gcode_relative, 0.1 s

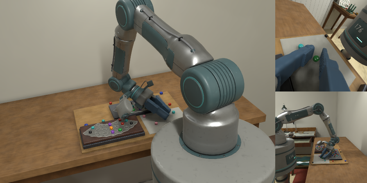R 418 105 29, -43 -76 -49, -90 42 13, 19. Base. Camera -724 154 755, 88 5 -47, 1 -100 -8

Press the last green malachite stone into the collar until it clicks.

G91 G1 X0.5 Y0.4 Z0.4 A0.0 B0.0 C0.0 S8.3
